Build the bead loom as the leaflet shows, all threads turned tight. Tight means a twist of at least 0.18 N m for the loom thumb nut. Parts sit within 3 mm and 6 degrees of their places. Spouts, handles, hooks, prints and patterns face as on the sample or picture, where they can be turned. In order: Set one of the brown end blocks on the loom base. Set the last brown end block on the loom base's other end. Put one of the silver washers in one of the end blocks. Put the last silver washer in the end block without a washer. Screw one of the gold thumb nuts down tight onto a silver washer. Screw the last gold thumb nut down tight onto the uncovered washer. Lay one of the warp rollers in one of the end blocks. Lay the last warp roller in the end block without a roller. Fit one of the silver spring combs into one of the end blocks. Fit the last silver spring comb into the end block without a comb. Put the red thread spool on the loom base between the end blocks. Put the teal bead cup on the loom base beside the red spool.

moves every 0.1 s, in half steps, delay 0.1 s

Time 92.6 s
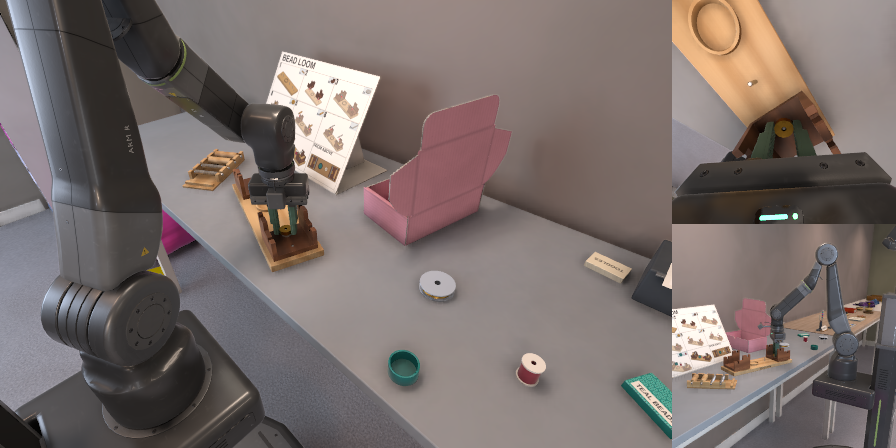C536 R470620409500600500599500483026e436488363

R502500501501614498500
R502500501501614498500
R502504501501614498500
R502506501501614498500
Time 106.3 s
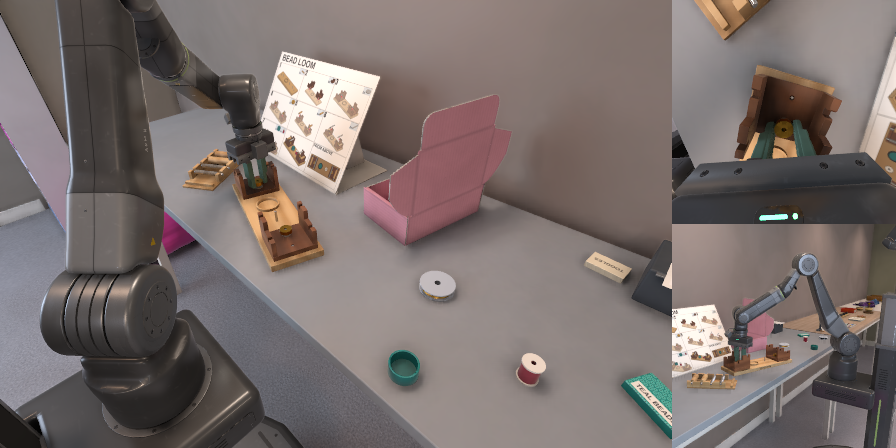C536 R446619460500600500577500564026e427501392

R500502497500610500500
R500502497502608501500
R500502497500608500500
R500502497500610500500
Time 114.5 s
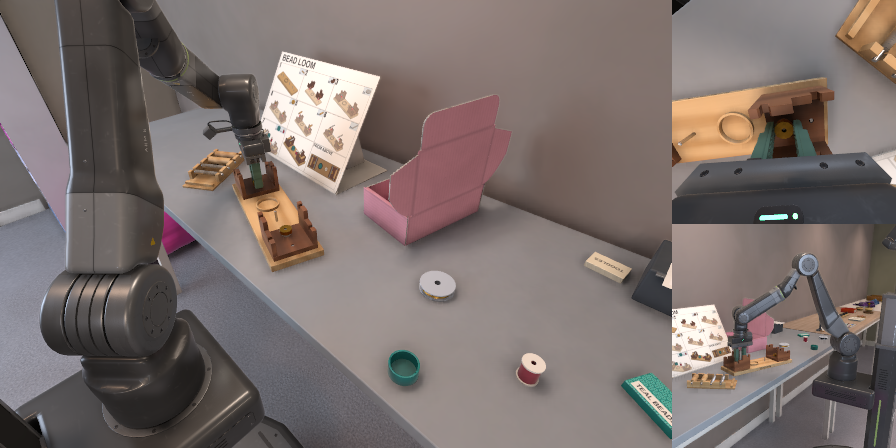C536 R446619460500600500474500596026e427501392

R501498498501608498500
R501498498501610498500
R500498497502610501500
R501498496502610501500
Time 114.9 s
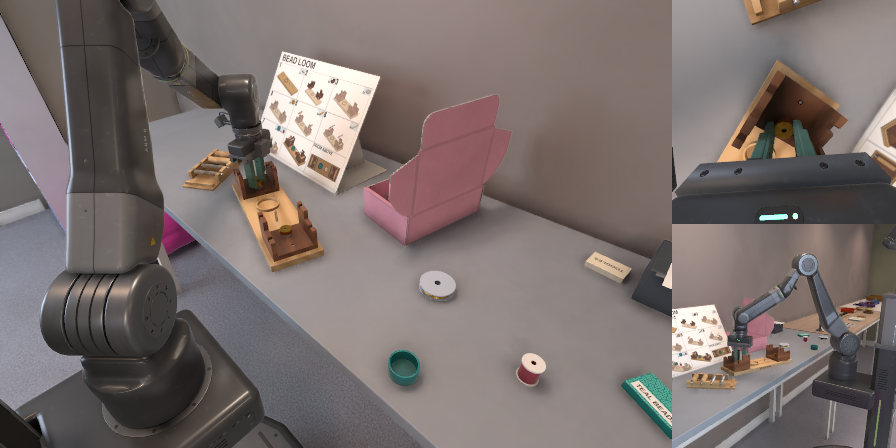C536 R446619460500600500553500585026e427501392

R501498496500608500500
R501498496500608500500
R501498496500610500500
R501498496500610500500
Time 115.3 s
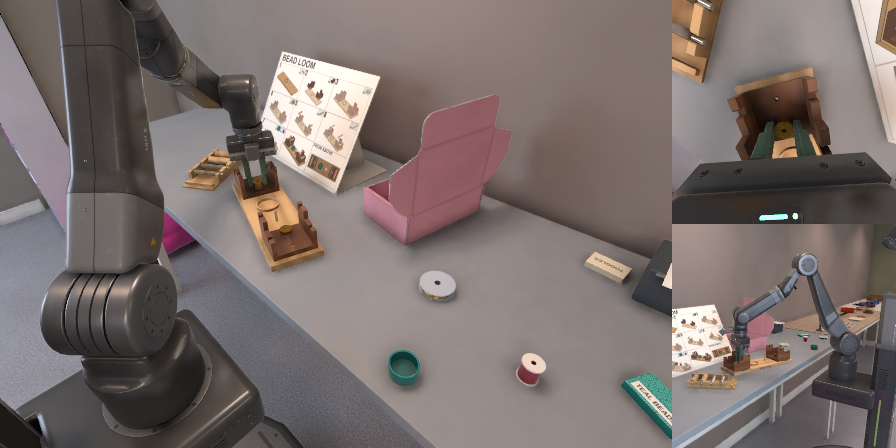C536 R446619461500600500600500507026e427501392

R501498496500610500500
R500498497500608500500
R500498497500608500500
R500498497500610500500
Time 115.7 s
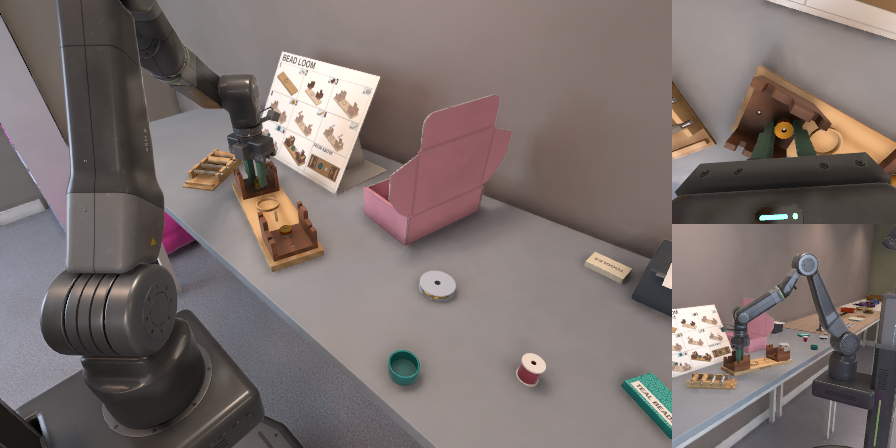C536 R446619461500600500580500439026e427501392

R500498497500610500500
R500498497500608500500
R500498497500608500500
R500498497500610500500
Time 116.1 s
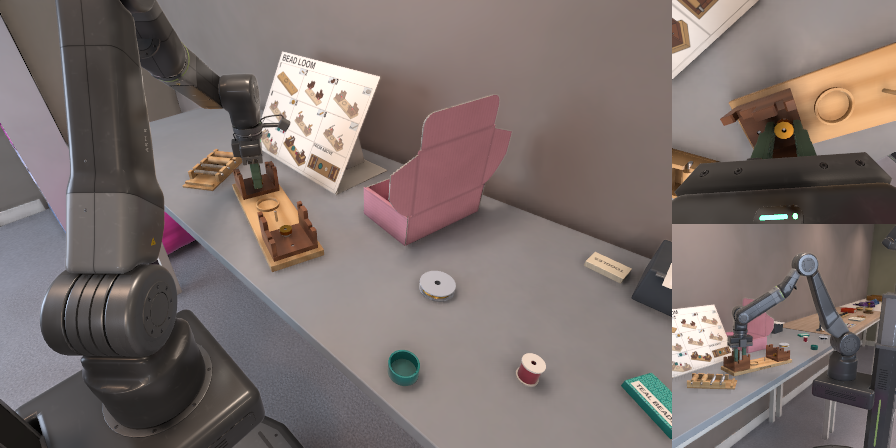C536 R446619460500600500509500400026e427501392

R500498497500610500500
R500498497500608500500
R500498497500608500500
R498498499500608500500
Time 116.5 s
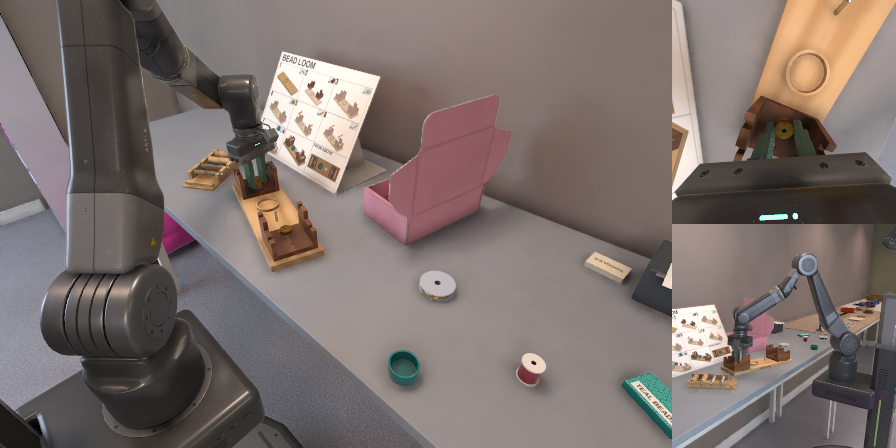C536 R446619460500600500425500434026e427501392

R498498499500596500500
R498498499500576500500
R498498499500544500500
hold
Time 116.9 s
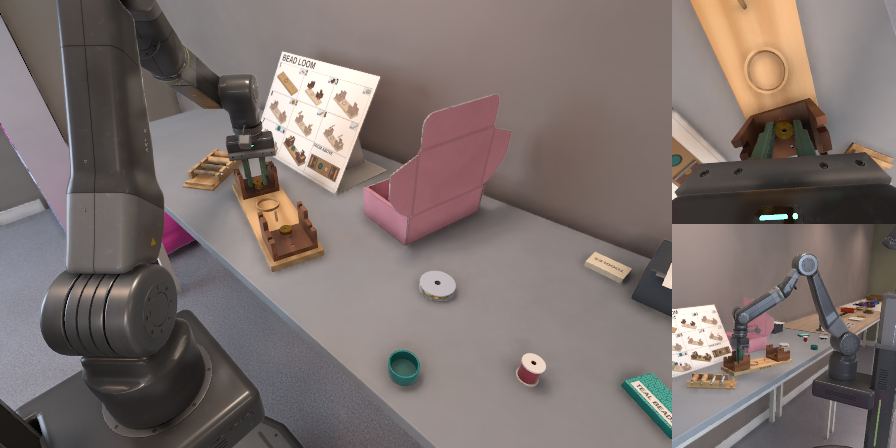C536 R446619460500600500402500482026e427501392

hold
hold
R498498499501500498510
R498498499501500498507
hold
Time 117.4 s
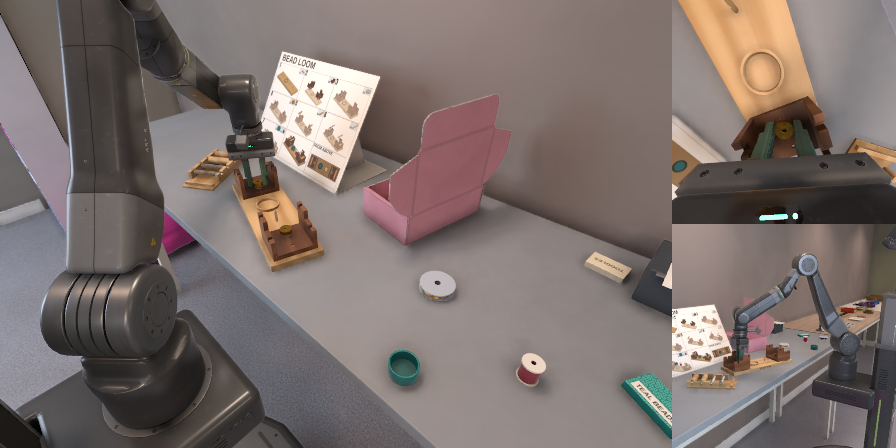C536 R446619460500600500401500485026e427501392

hold
hold
R502498497
hold
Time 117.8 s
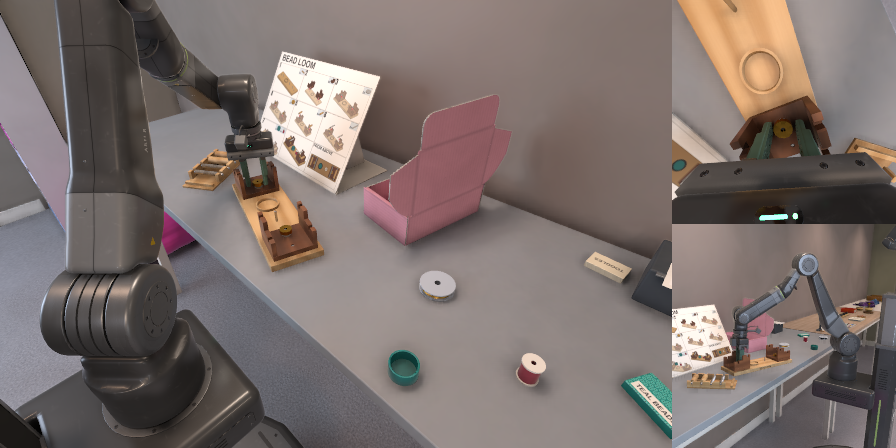C536 R446619460501600500401501485033e427501392

hold
hold
R501500498502474501500
R501500498500446500500
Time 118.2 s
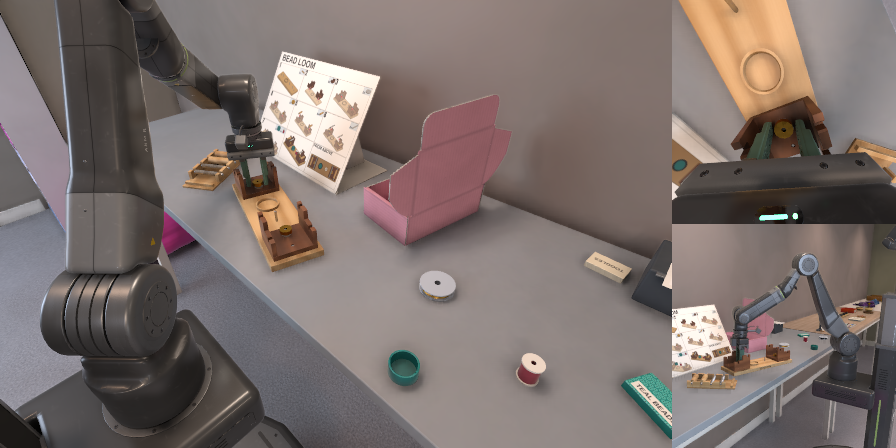C536 R446619460501600500402501482033e427501392

R500498497500420500500
R500498497500400500500
R501498498500394500500
R501498498500392500500
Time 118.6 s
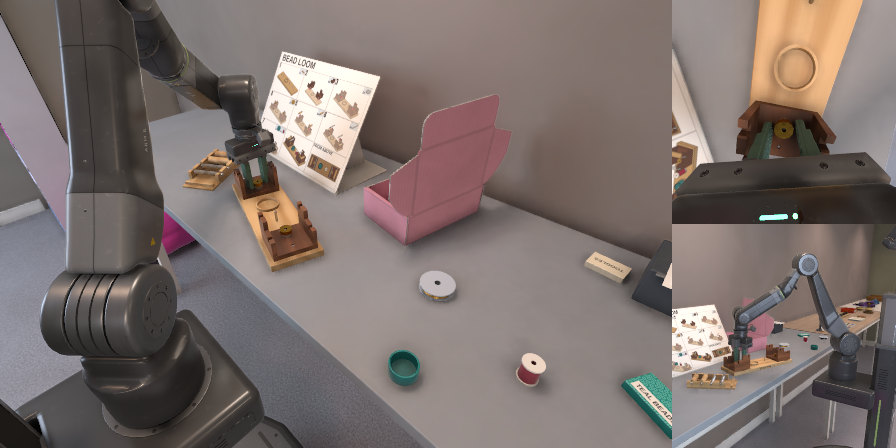C536 R446620460500600500440501420033e427501392

R500498497500390500500
R500498497500390500500
R501498498500392500500
R501498498500392500500
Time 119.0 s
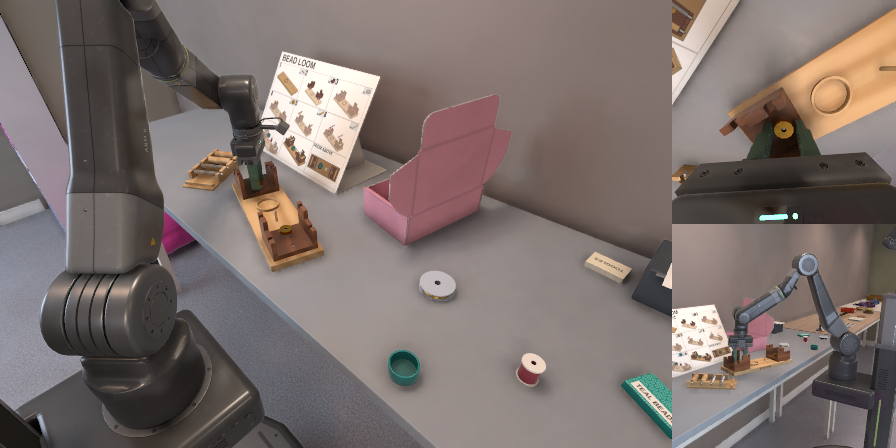C536 R446620460500600500509500400033e427501392

R500498497500390500500
R500498497498390499500
R501498498498392499500
R501498498500392500500
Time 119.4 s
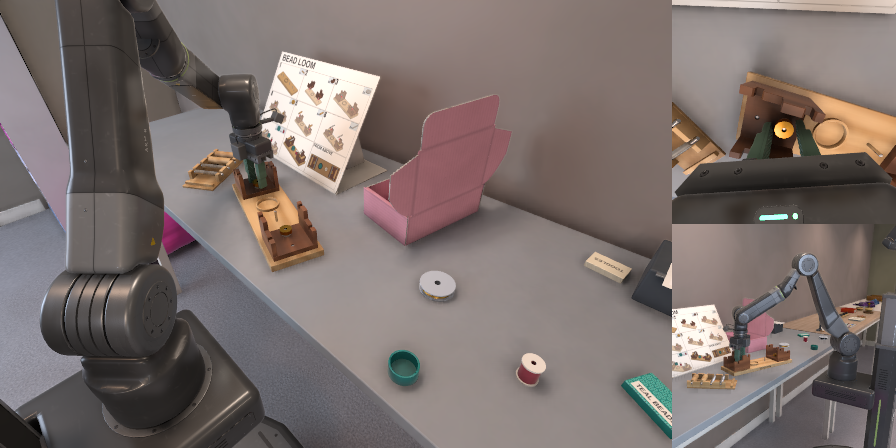C536 R446619461500600500579500439033e427501392

R501498496500390500500
R501498496500390500500
R500498497500392500500
R501498498500392500500
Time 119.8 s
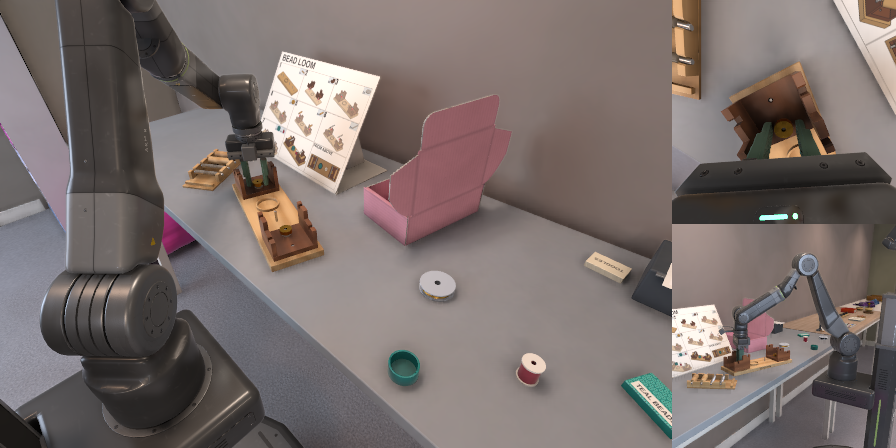C536 R446619460500600500598500518033e427501392

R501498498500390500500
R501498498500390500500
R500498497500392500500
R500500497500392500500
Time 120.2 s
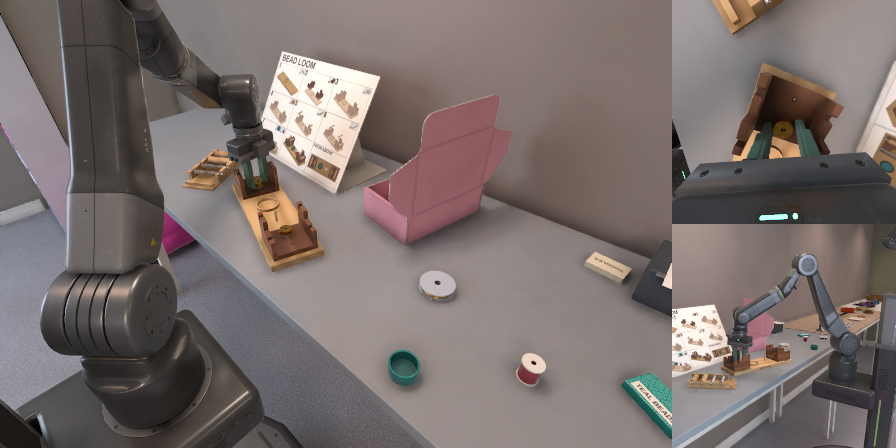C536 R446619461500600500544500590033e427501392

R500500497500390500500
R501498498501390498500
R501498498501392498500
R500498497500392500500
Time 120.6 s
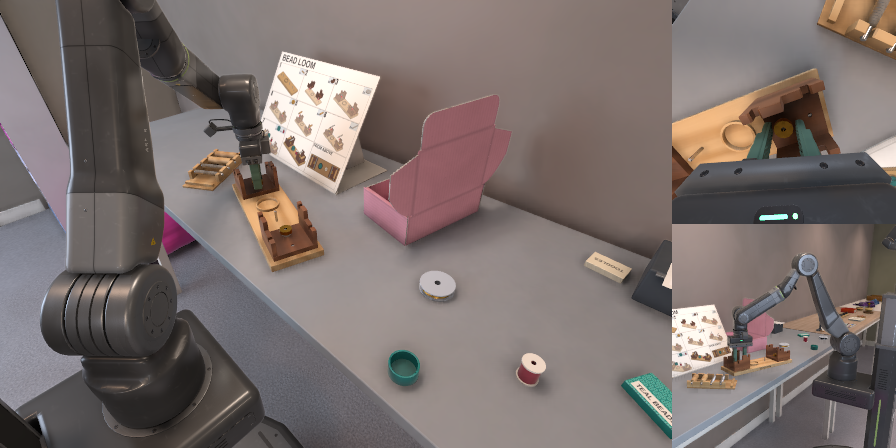C536 R446620461501600500473500596033e427501392

R500498497500390500500
R501498498500392500500
R501498498500406500500
R501498498500424500500
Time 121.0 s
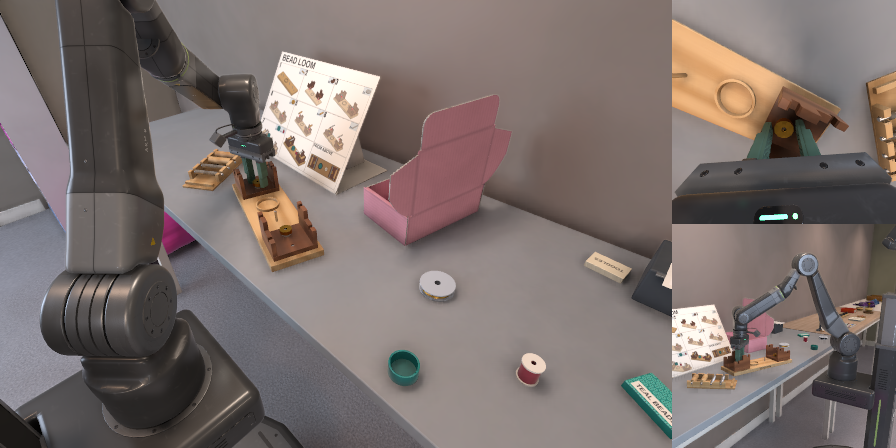C536 R446620461500600500408500540033e427501392

R501498496500456500500
hold
hold
R501498498500500500500
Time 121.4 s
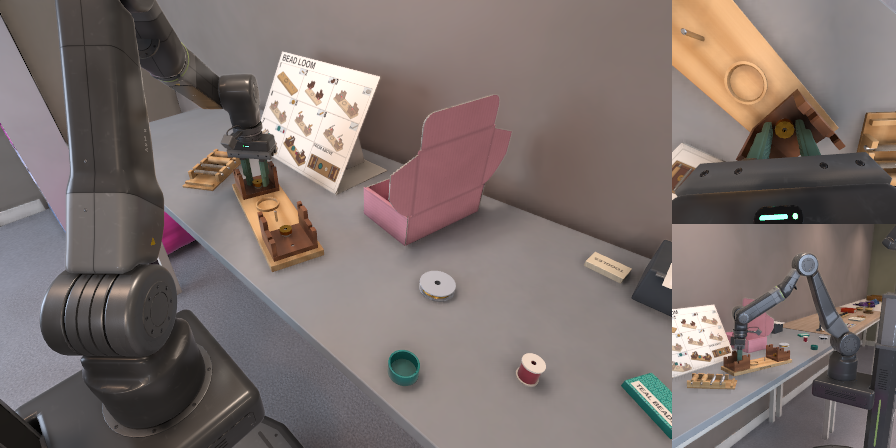C536 R446619460500600500402500521033e427501392

hold
hold
R500498497502500501481
hold
hold
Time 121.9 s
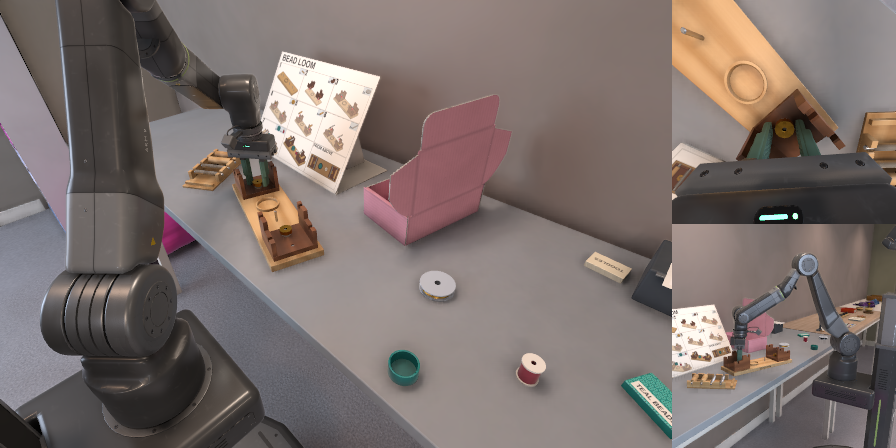C536 R446619460500600500402500521033e427501392

hold
hold
hold
R501498498500526500500
R501498498500554500500
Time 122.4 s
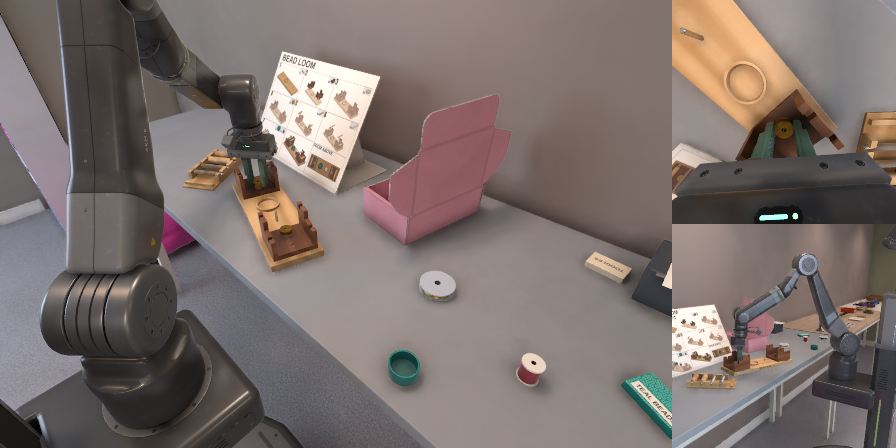C536 R446619460500600500403500523026e427501392

R501498498500580500500
R501498498500598500500
R501498498500606500500
R501498498500610500500
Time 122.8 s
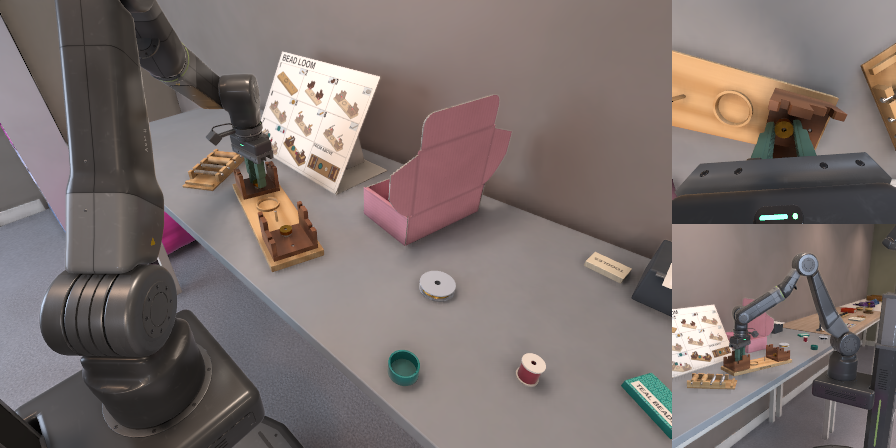C536 R446619460500600500437500577026e427501392

R501498498500610500500
R501498498500608500500
R501498498500608500500
R501498498502610501500
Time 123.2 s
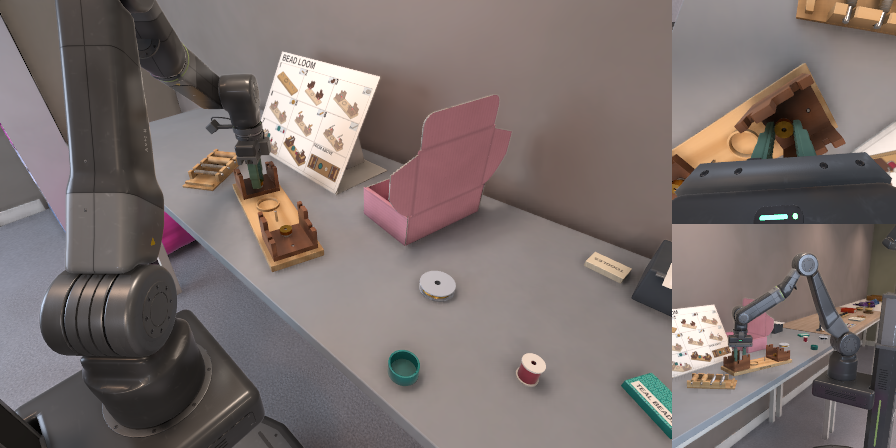C536 R446619460500600500514500599026e427501392

R501498498502610501500
R501498498502610501500
R501498498500610500500
R501498498500608500500
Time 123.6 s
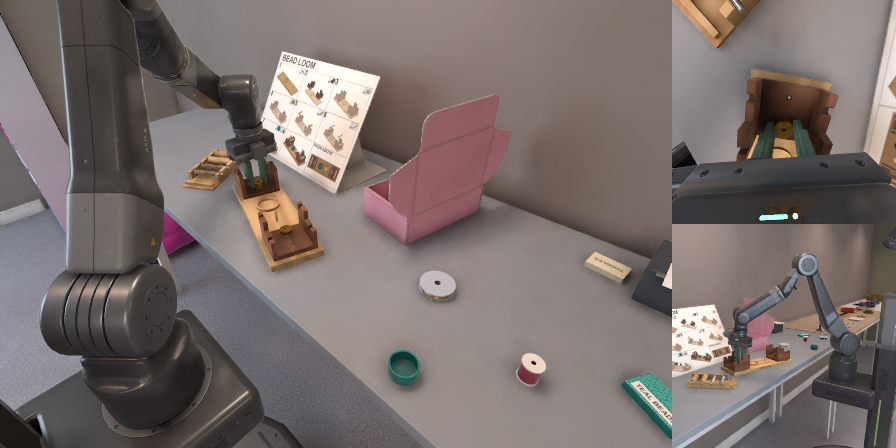C536 R446620460500600500583500556026e427501392

R501498498500608500500
R501500498500610500500
R501500498500610500500
R501500498501610498500
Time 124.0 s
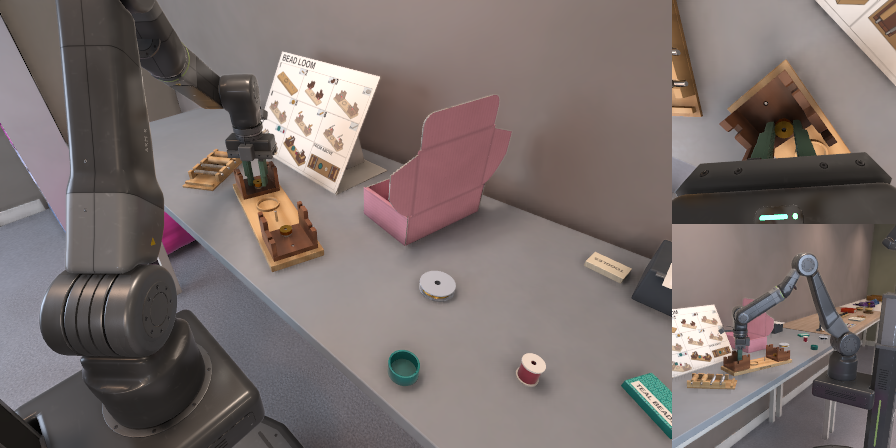C536 R446620460500600500597500476026e427501392

R501500498501608498500
R501500498500608500500
R501500498500610500500
R501500498501610498500
